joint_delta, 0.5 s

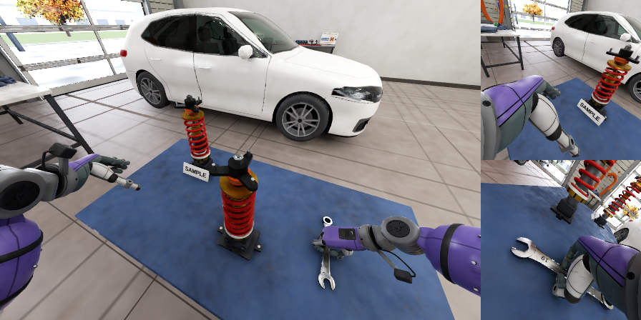R joints 96 61 -107 92 128 -32 -82, 438 -221 695, 1 6 -100, 21 98 6, 5, tips 18 32 105, 18 61 108, 6 43 67, -10 40 59. L joints 19 35 36 138 39 -86 69, 436 373 951, 50 -40 -77, -62 -78 1, 96, tips 15 12 123, 21 -105 124, 4 -106 126, -12 -107 122. Torso joints 378. Base. Camera 185 15 1267, 75 14 -65, 18 -98 0

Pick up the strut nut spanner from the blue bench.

R514509497518487496521495t501505498i501492497m500500496r500501498 Lt499501500i500499499m500499500 B500500500
